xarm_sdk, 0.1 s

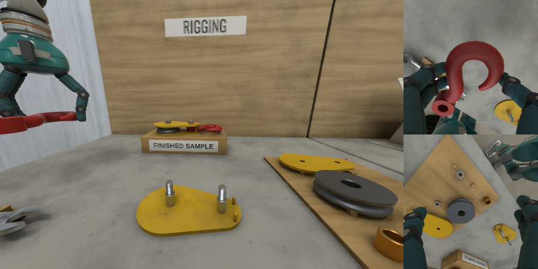R 341 -313 163, 1 20 -98, -78 61 11, 126, tips 0 -75 146, 12 74 147, -12 74 147. L 470 348 140, -1 -1 -100, 64 -77 0, 68, tips 0 47 145, 12 -39 147, -12 -38 147. Base. Head 4 14. Camera 202 7 173, 97 7 -24, 7 -100 0
right.set_servo_cartesian([341.0, -313.5, 163.4, 173.4, 9.5, -129.3])
right.set_gripper_position(850)
right.move_thumb(0.0, -74.9, 145.6)
right.move_index(11.5, 73.6, 146.7)
right.move_middle(-11.5, 73.6, 146.7)
left.set_servo_cartesian([469.6, 348.4, 139.7, 179.9, 0.7, 39.8])
left.set_gripper_position(461)
left.move_thumb(0.0, 46.7, 145.4)
left.move_index(11.5, -39.3, 146.6)
left.move_middle(-11.5, -38.4, 146.9)
base.move(0.0, 0.0, 0.0)
head.move(3.9, 14.0)

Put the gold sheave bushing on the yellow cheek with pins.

right.set_servo_cartesian([345.2, -288.4, 153.9, 174.9, 10.5, -117.9])
left.set_servo_cartesian([469.2, 348.4, 142.2, 179.9, 0.7, 39.8])
left.set_gripper_position(361)
left.move_thumb(0.0, 20.3, 141.5)
left.move_index(11.5, -18.4, 142.7)
left.move_middle(-11.5, -18.4, 143.5)
base.move(0.0, 0.1, 0.0)
head.move(3.8, 14.0)
